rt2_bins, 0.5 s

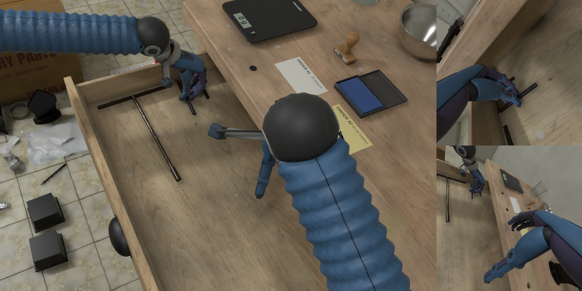R 582 -441 275, 0 0 -100, 100 0 0, 116, tips 15 -27 139, 23 111 142, 6 111 142, -11 111 137. L 885 -185 17, -3 2 -100, -71 71 4, 7, tips 15 -29 144, 24 -51 143, 7 -51 142, -11 -50 138. Camera 168 -420 852, 57 10 -81, 31 -95 10

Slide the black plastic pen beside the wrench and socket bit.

0 128 128 128 128 128 128 0 128 128 128 128 128 128 128 128 128 128 128 128 103 144 173 127 127 128 198 128 137 128 128 118 128 128 120 128 128 119 128
